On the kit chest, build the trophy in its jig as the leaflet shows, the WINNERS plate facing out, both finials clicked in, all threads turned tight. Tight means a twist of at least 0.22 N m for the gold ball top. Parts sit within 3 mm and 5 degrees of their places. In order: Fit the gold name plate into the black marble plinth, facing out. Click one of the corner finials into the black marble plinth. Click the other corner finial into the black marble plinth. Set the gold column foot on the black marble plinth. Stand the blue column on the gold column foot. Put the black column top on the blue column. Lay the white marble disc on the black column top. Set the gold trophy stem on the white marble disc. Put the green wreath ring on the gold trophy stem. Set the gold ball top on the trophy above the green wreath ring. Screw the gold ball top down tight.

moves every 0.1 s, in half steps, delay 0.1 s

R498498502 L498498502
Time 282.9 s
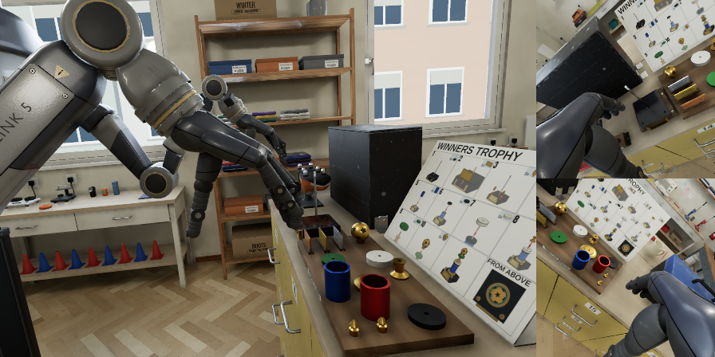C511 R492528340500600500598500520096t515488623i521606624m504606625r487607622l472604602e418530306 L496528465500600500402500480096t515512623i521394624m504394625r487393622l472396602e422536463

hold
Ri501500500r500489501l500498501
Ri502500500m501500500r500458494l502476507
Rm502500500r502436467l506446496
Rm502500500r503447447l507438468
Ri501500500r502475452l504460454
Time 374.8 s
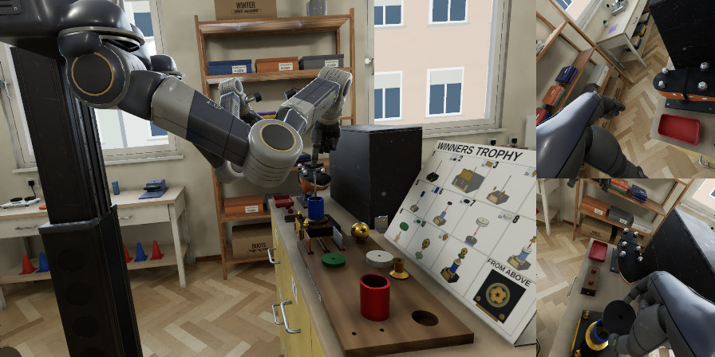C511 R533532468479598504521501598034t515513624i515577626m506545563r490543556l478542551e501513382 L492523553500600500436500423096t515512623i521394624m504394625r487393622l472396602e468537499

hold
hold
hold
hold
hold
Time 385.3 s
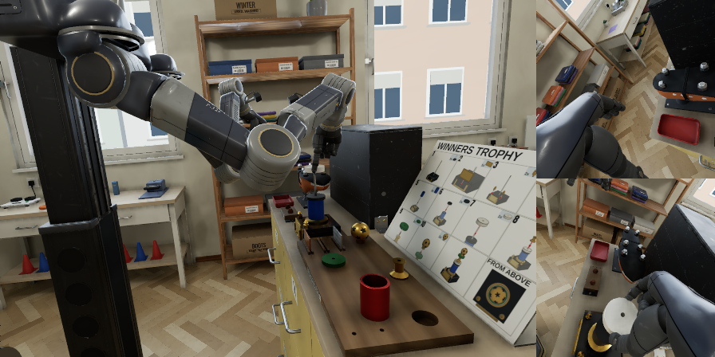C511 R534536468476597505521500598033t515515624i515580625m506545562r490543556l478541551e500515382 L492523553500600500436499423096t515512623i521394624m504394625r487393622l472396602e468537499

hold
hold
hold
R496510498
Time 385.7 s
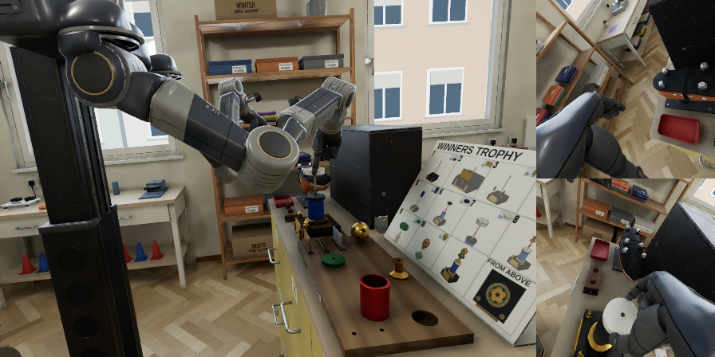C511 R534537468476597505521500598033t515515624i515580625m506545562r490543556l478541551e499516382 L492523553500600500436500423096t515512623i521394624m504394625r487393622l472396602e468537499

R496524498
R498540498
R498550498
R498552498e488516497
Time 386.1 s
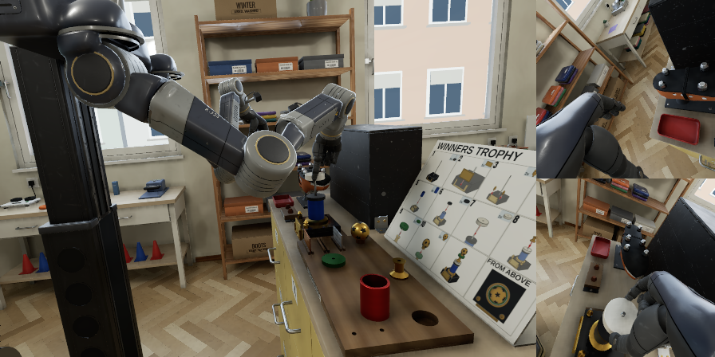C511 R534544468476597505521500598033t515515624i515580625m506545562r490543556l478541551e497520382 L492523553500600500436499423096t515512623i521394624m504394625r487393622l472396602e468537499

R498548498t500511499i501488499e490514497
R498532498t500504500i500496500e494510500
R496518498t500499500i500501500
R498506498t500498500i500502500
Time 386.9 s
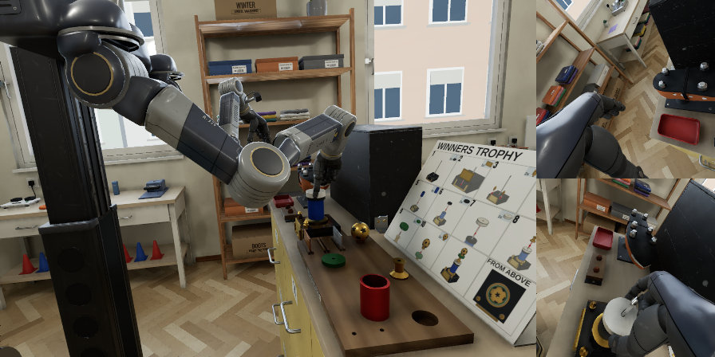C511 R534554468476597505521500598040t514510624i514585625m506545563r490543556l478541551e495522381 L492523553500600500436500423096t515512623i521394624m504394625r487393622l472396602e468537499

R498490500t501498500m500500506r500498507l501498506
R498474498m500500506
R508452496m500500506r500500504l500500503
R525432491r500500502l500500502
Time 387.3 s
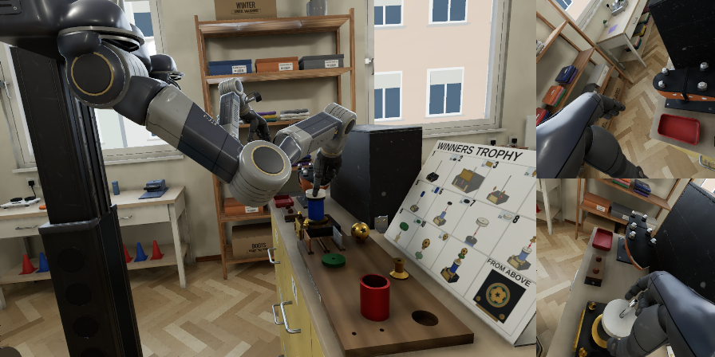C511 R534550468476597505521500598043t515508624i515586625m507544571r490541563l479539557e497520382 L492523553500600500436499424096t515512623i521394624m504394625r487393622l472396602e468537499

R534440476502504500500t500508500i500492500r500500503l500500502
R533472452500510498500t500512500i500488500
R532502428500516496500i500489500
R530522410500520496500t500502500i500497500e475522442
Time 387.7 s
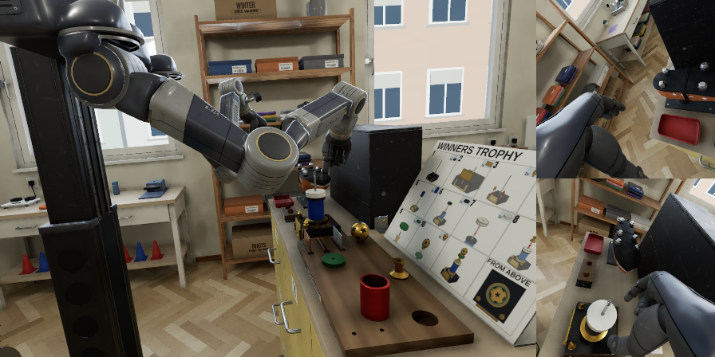C511 R542541460477597506526500597030t515516624i515577626m506544574r490541566l479539559e498518377 L492523553500600499436499423096t515512623i521394624m504394625r487393622l472396602e468537499

R528532402500524496500t500507499i500493499m500500498r500500498l500500499e468526438
R528534400500524496500t500502500i500498500m500500501r500499500l500499500
R530534402500524494500t500502500i500496500m500499500
R530534404498524494500t500506499i500493499m500500499r500500499l501500499
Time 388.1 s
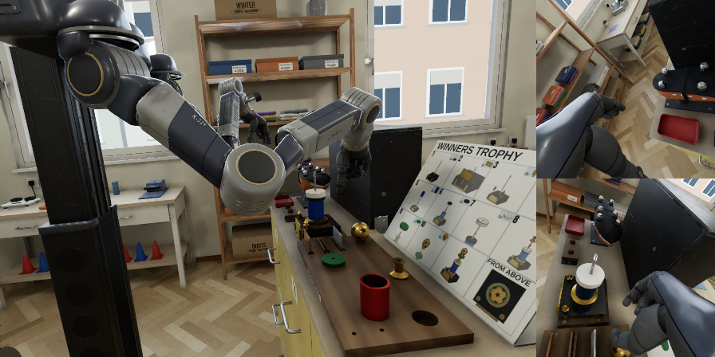C511 R549548439482598511543498590022t515521624i515572625m507544573r490540565l478539559e489524364 L492522553500600500436500423096t515512623i521394624m504394625r487393622l472396602e468537499

R528534404498524496500t500499500i500501500m500500501r500500501l501500501
R528534402498524496500t500499500m500500501
R530534402498524496500r500500501l500500501e468512468
R530534402498524496500
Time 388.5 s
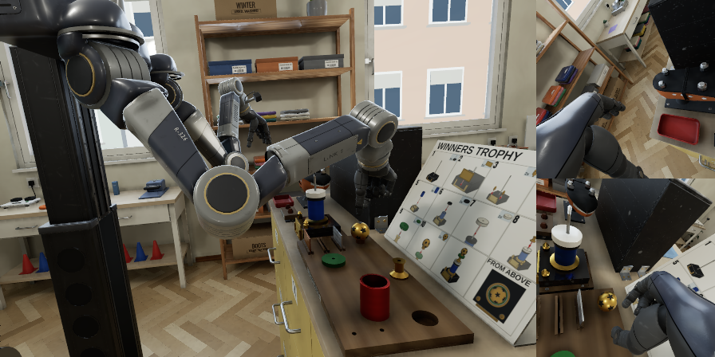C511 R556555417488598513559497581022t515521624i515572625m507543574r490540566l479539560e481529357 L492523553500600500436499423096t515512623i521394624m504394625r487393622l472396602e468537499

R528534406498524494500
R525532411498522494500
R520532431498516496500
R510532461498510498500
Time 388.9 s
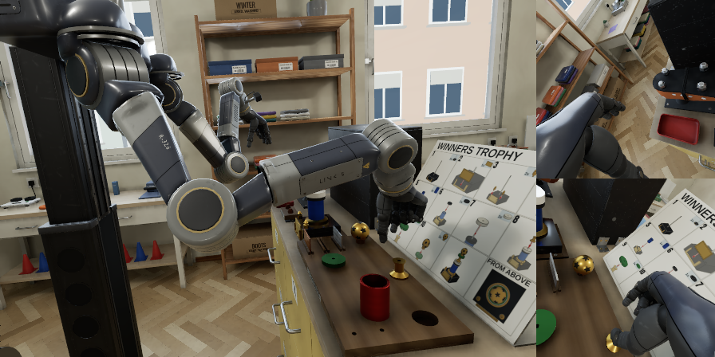C511 R563563397494599514572495569023t515520624i515573625m507543574r490540566l479539559e475531354 L492522553500600500436500424096t515512623i521394624m504394625r487393622l472396602e468537499

R503526486
R500510498498502500500
R498500502
hold
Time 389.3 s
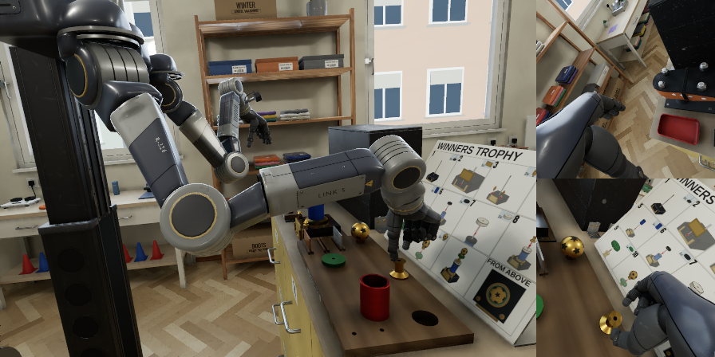C511 R564568394494599513574495567023t515520624i515573625m507543574r490540566l479539559e475532354 L492523553500600500436500424096t515512623i521394624m504394625r487393622l472396602e468537499

hold
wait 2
R498498502
hold
hold
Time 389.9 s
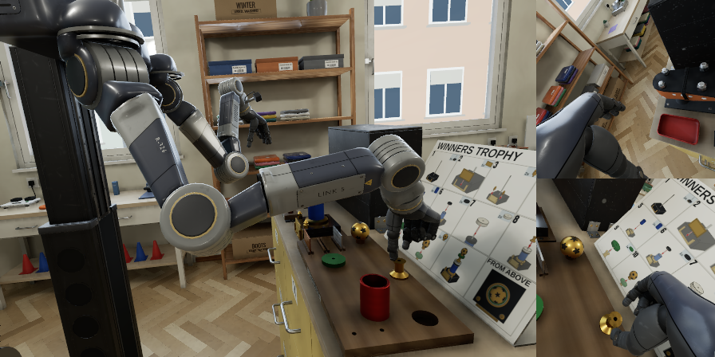C511 R564568394494599513574496567023t515520624i515573625m507543574r490540566l479539559e475532354 L492523553500600500436500423096t515512623i521394624m504394625r487393622l472396602e468537499

hold
R496512502
R496524502502498500500
R498532502
R498532500t500504500i500496500
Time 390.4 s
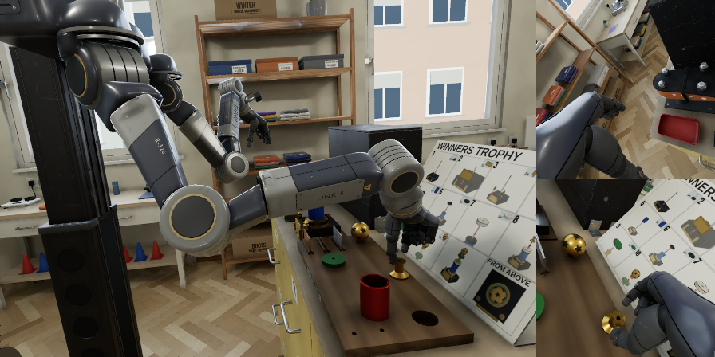C511 R564571394494599514574495567023t515520624i515573625m507543574r490540566l479539559e474533355 L492522553500600500436500423096t515512623i521394624m504394625r487393622l472396602e468537499

R498524500t500505500
R498514500i500495500
Rt500504500i500495500
Rt500503500i500495500
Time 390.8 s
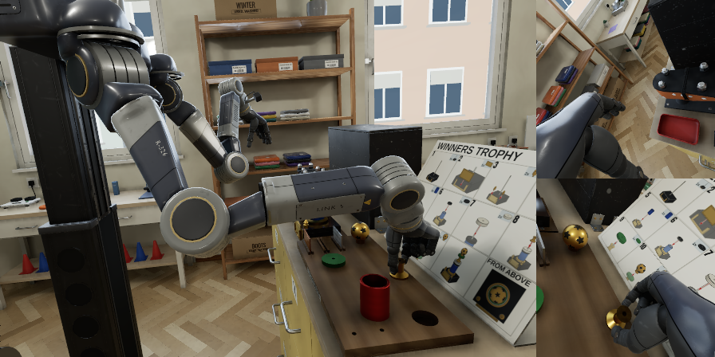C511 R564576394494599514574495567016t515525624i515569625m507543574r490540566l479539559e474534356 L492523553500600500436500423096t515512623i521394624m504394625r487393622l472396602e468537499

R498498502t500503500i500495500
Rt500503500i500495500
Rt500504500i500495500
Ri500495500
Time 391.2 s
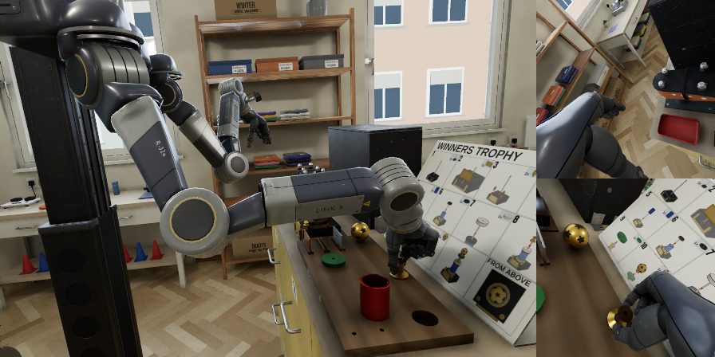C511 R564576395494599514574495567010t515528624i516563626m507543574r490540566l479539559e474534356 L492522553500600500436500423096t515512623i521394624m504394625r487393622l472396602e468537499

Rt499504500i500495500
Rt499500500i500499500
R498496500t500505499i501494498m500500499r500500499l500500499
R498482500t502511497i502489496m500500497r500500497l500500497e505492490
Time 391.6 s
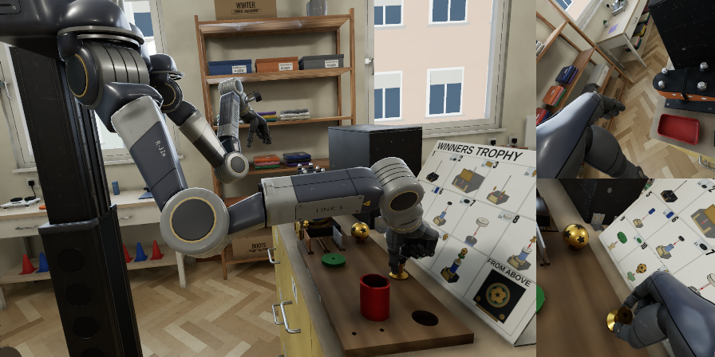C511 R564576395494599514574495567007t515530625i515560626m507543574r490540566l479539559e474534356 L492522553500600500436500423096t515512623i521394624m504394625r487393622l472396602e468537499

R498462502t502515496i502486495l501500497
R491436509500498500500m500500497r500500497
R486416525500494500500t502514496m500500497r500500497l501501497
R477420551500488500500m500500497
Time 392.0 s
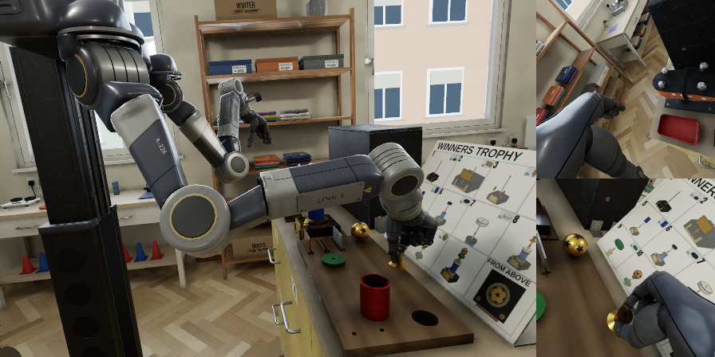C511 R563566396494599514573495568005t515532624i516558625m507544571r490540563l479539556e475531354 L492522553500600500436500424096t515512623i521394624m504394625r487393622l472396602e468537499

R467432574500482500500m500500497r500500497
R463446586500478500500m500500497r500500497l500500498
R460454592500478500500e527484514
R460458594500478500500m500500497r500501497l500500498
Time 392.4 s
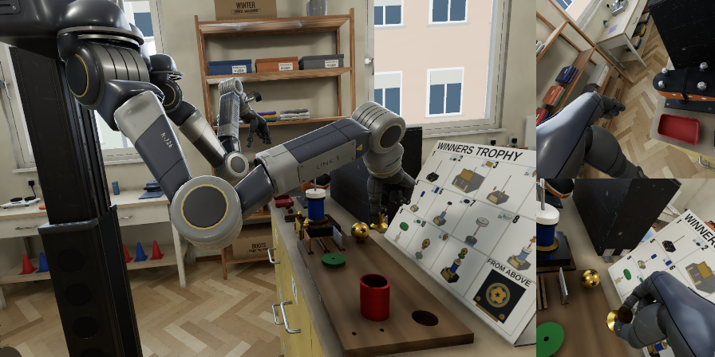C511 R556552413492599513563495578005t515532624i516558625m507544567r491540559l479540553e480529356 L492522553500600500436500423096t515512623i521394624m504394625r487393622l472396602e468537499

R460458592500476500500
R458458592502476500500m500500497l500501499
R458458592502478500500
R460458594500478502500m500501498r499501499l500501499
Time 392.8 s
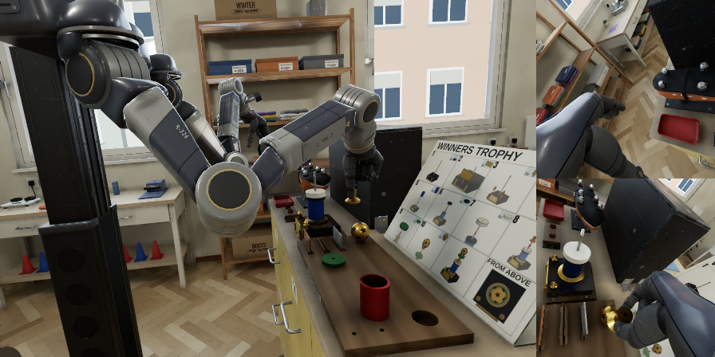C511 R548543433490599511548495588005t515532624i516558625m507544565r491541557l479540552e487525362 L492523553500600500436500423096t515512623i521394624m504394625r487393622l472396602e468537499

R460458594500476500500e544468539
R460458592502478500500e542466541
R460458590502478500500r500502499l500501500
R463462582500480500500
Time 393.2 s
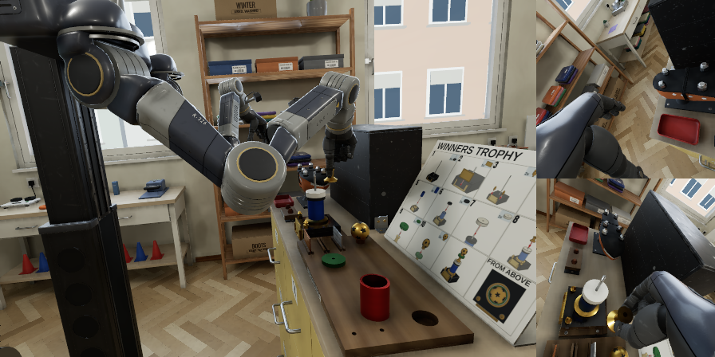C511 R538533457488599509530495595005t515532624i516558625m507545563r490542556l478541551e497518372 L492523553500600500436500423096t515512623i521394624m504394625r487393622l472396602e468537499

R468470570500482500500
R477488547502488500500
R487504521502494500500
R494506506
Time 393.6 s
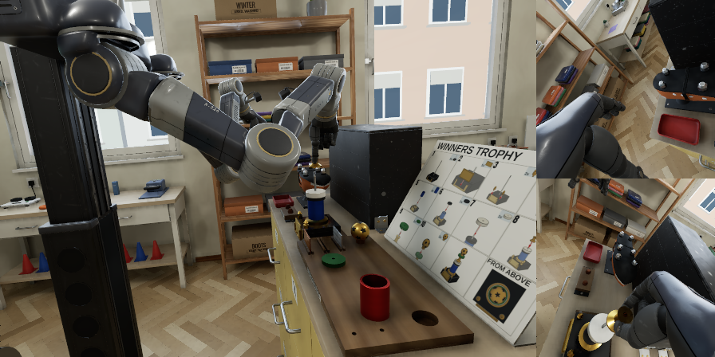C511 R533529468487599508521495598005t515532624i516558625m507545563r490543556l478542551e500515380 L492523553500600500436500423096t515512623i521394624m504394625r487393622l472396602e468537499

hold
hold
R498500498
hold
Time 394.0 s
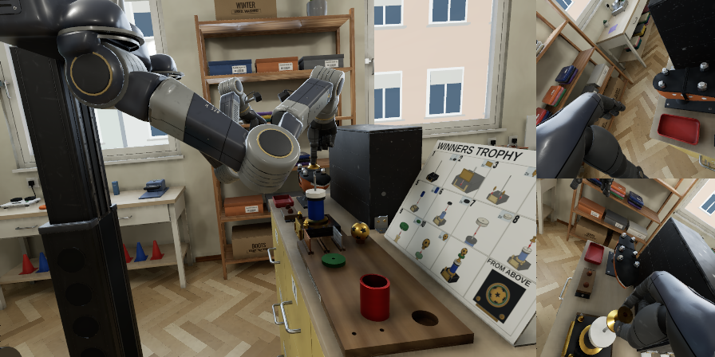C511 R533530468487599508520495598005t515532624i516558625m507545563r490543556l478542551e500515380 L492523553500600500436500423096t515512623i521394624m504394625r487393622l472396602e468537499

hold
R498500496
Rt503514496
hold
hold
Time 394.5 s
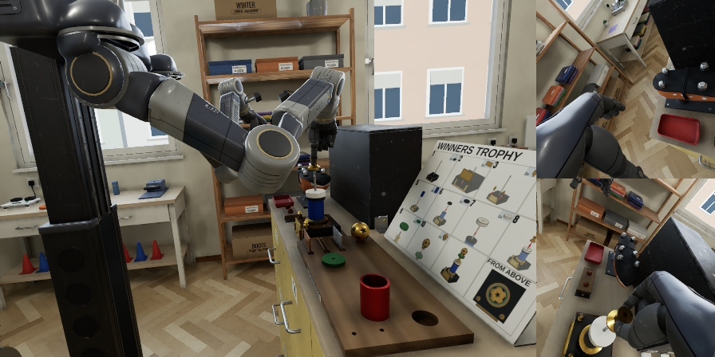C511 R533530468487599508520495598005t516532624i516558625m507545563r490543556l478542551e500515380 L492523553500600500436500423096t515512623i521394624m504394625r487393622l472396602e468537499

R498504500
R500510502500500502500
R500512500
R498510500
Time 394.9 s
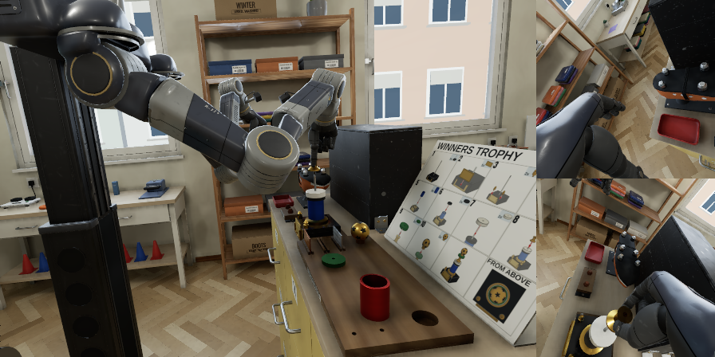C511 R533532468486599508520495598005t516532624i516558625m507545563r490543556l478542551e499516380 L492523553500600500436500423096t515512623i521394624m504394625r487393622l472396602e468537499

R498508498
R498508498
hold
hold
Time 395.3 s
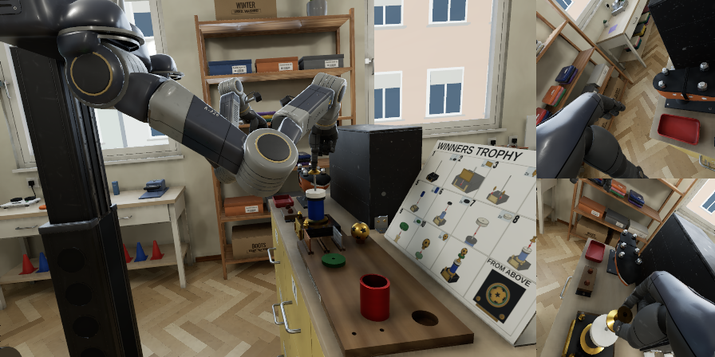C511 R534534468486599508520495598005t516532624i516558625m507545563r490543556l478542551e499517380 L492523553500600500436500423096t515512623i521394624m504394625r487393622l472396602e468537499

hold
R498514498
R498532498
R496546498
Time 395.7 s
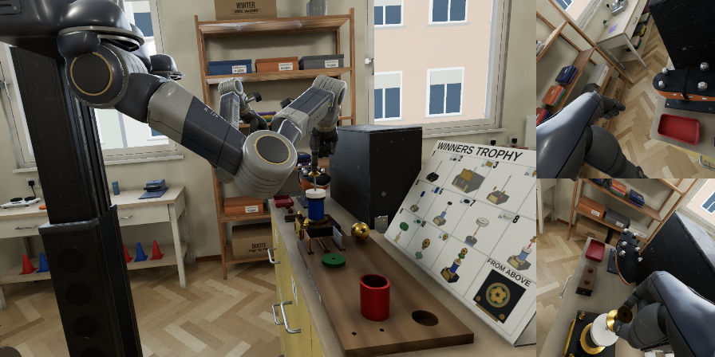C511 R534538468486599508520495598005t516532624i516558625m507545563r490543556l478542551e497519380 L492523553500600500436500423096t515512623i521394624m504394625r487393622l472396602e468537499

R498552498
R498542498e490512495
R498524498t501511497i501490497
R496510498t500504499i500497499
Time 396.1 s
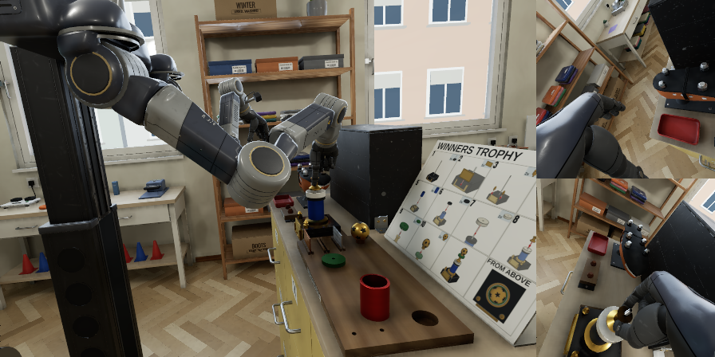C511 R534547468486599508520495598005t516532624i516559625m507545563r490543556l478542551e495522379 L492523553500600500436499423096t515512623i521394624m504394625r487393622l472396602e468537499

Rt500499500i500501500
R498498500t500498500i500502500
Rt501496500i500503500
Rt500496500i499504500
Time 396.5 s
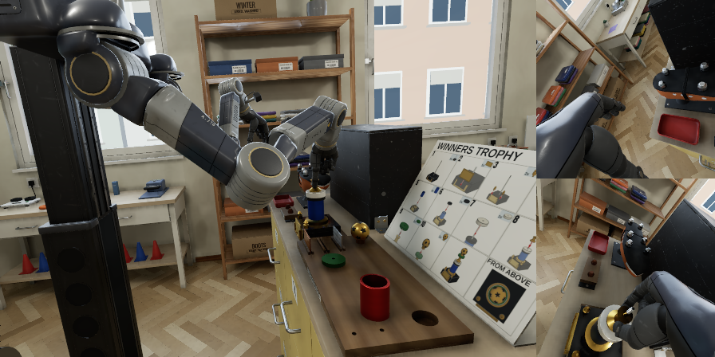C511 R533547468486599508520495598009t516529624i516561626m507545563r490543556l478542551e495522379 L492523553500600500436500423096t515512623i521394624m504394625r487393622l472396602e468537499

Rt500492500i499509500m500498503r500498504l501498503
Rt499495500m500497505l500499503
Ri500506500m499500506r500498507l501498505
Rm499500506r500500504l500499503
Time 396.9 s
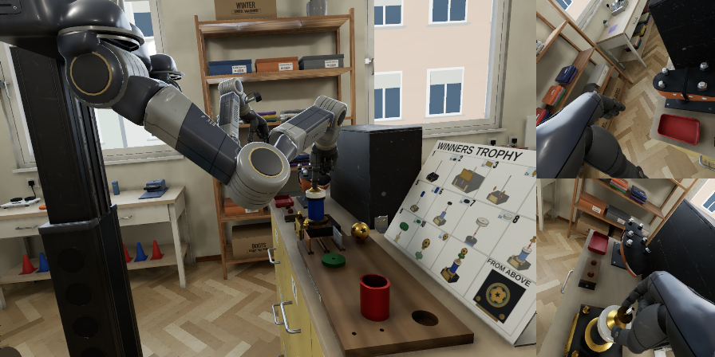C511 R533547468486599508520495598018t515523624i515570626m507543568r490541560l478540554e495522379 L492523553500600500436499424096t515512623i521394624m504394625r487393622l472396602e468537499

Rm500500503r500500502
Rm500500502r500500502l500500502
Rm500500502
Rr500500502
Rm500500502r500500502l500500502
Rm500501502
hold
R498496498r500499501l501499501
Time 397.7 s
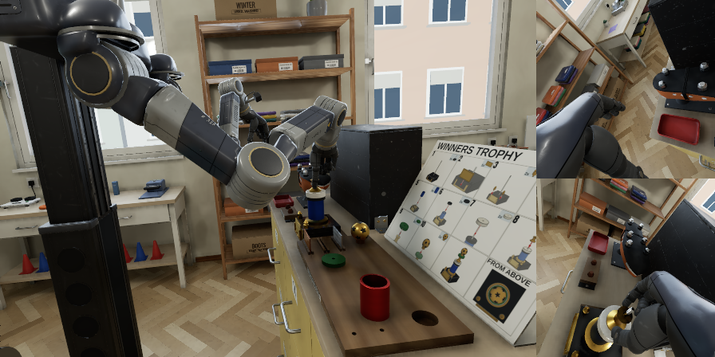C511 R533547468486599508520495598019t515523624i515571626m506543573r490541565l478540559e495522379 L492523553500600500436500423096t515512623i521394624m504394625r487393622l472396602e468537499

R498482498m500500501
R500464498
R512444495
R525436488498502500500t500496500i500504500
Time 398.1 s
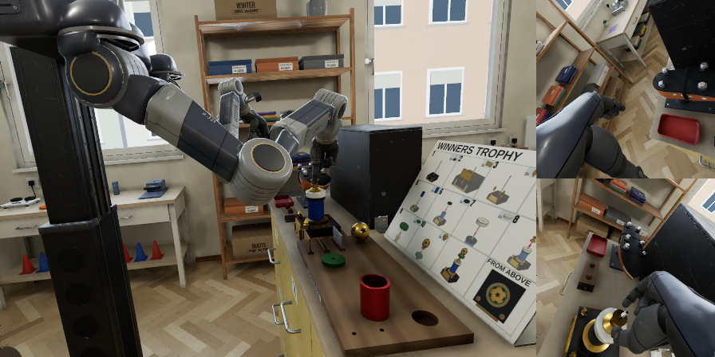C511 R535540468486599508520495598019t515523624i515571626m506543574r490540566l479539560e497519380 L492523553500600500436500423096t515512623i521394624m504394625r487393622l472396602e468537499

R524458471498508498500t500488500i500512500
R513492455498512498500t500483500i500516500
R500524432498520496500
R491546415496526494500e450550437
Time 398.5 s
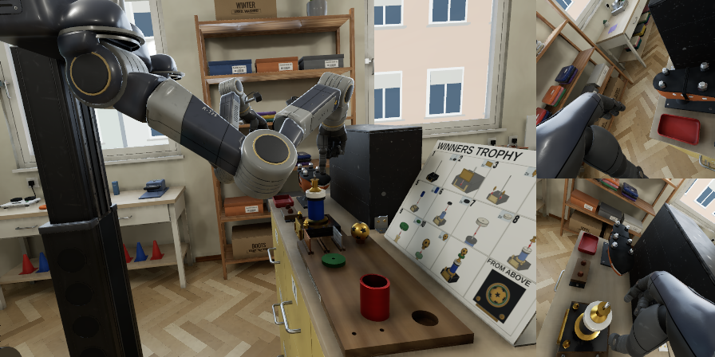C511 R539537459489599507530496595041t515508624i515586626m506543574r490540566l479539560e496520374 L492523553500600499436499424096t515512623i521394624m504394625r487393622l472396602e468537499

R488556409496528494500e438554436
R488558409494530496500
R487558411494530496500
R487558411494530496500
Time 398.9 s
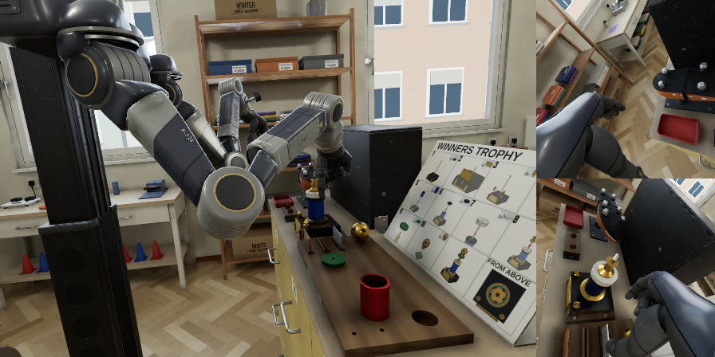C511 R537550438495600506551497586045t515506624i515587626m506543574r490540566l479539560e479532361 L492522553500600500436500424096t515512623i521394624m504394625r487393622l472396602e468537499

R487558411492530496500
R487558411492528496500
R487558413492526496500e414536499
R489556423492524498500
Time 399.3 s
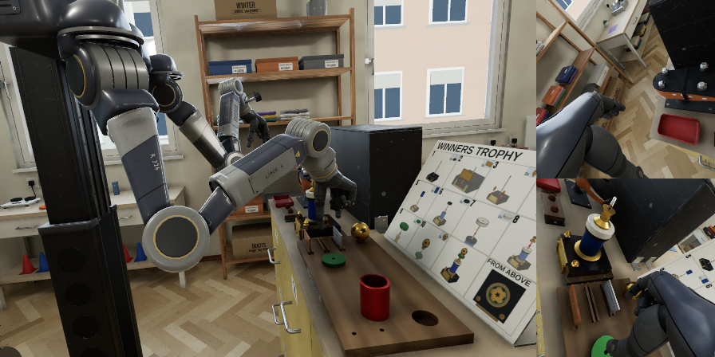C511 R534563419499600502568499573045t515506624i515587626m506543574r490540566l479539560e459543359 L492522553500600500436500424096t515512623i521394624m504394625r487393622l472396602e468537499

R493546451496516498500
R497536478498508500500
R498522492
R498506498498500500500
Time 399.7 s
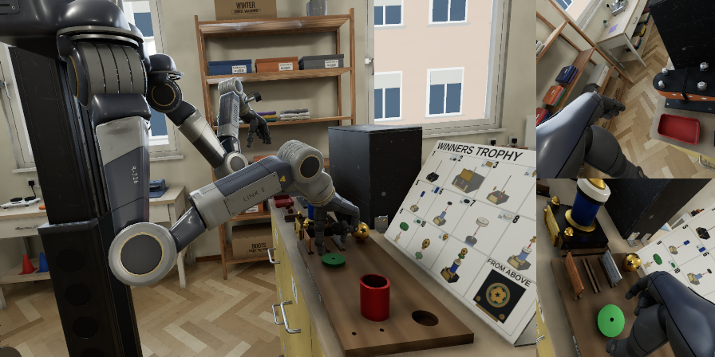C511 R534571412500600500574500567045t515506624i515587626m506543574r490540566l479539560e450546362 L492523553500600500436500423096t515512623i521394624m504394625r487393622l472396602e468537499

hold
hold
R496510500
R498524502
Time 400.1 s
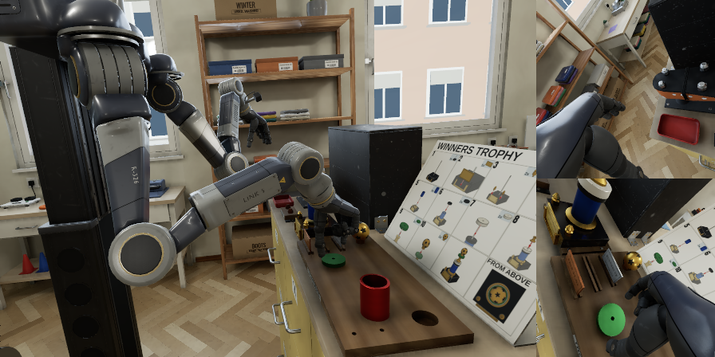C511 R534572412500600500574500567045t515506624i515587626m506543574r490540566l479539560e450547363 L492523553500600500436500424096t515512623i521394624m504394625r487393622l472396602e468537499

R498530502
R498530500t500506500i500497500
R498524500i500496500
R498514500t500506500
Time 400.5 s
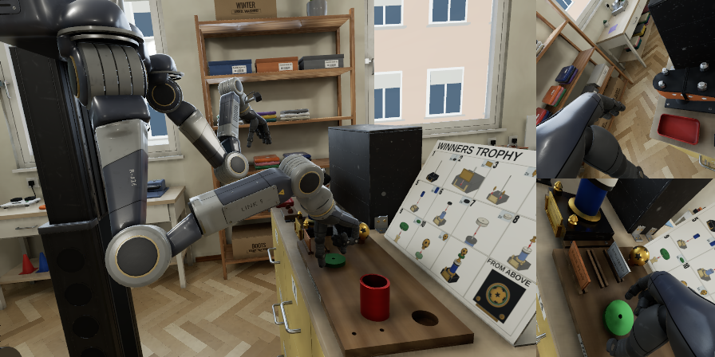C511 R534579412500600500574500567040t515509624i515585626m506543574r490540566l479539560e447548365 L492523553500600500436500423096t515512623i521394624m504394625r487393622l472396602e468537499

Rt500505500i500496500
Ri500496500
Rt500503500i500496500
Rt500503500i500495500
Rt500503500i500495500
Rt500499500i500499500
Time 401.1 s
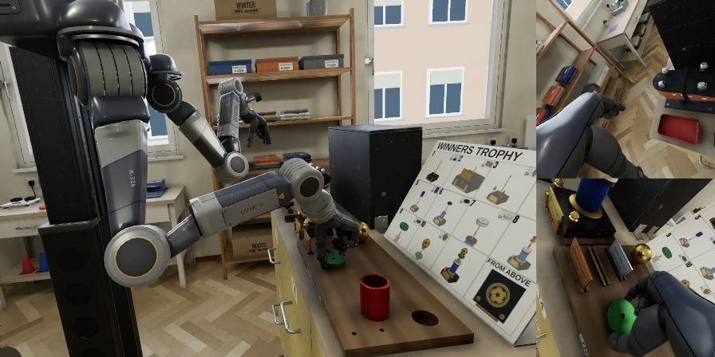C511 R534579412500600500574500567033t515514624i515579626m506543574r490540566l479539560e447548365 L492523553500600500436500423096t515512623i521394624m504394625r487393622l472396602e468537499

Rt500505499i500495499m500500499r500500499l500501499
Rt501510499i501491499m500500497r500500497l500500497
R498496500t501514498i501488498l501500497
R498484500m500500497r500500497l501500497
R498464500t501514498i501486498m500500497r500500497l501501497
R498436508500498500500m500500497r500500497
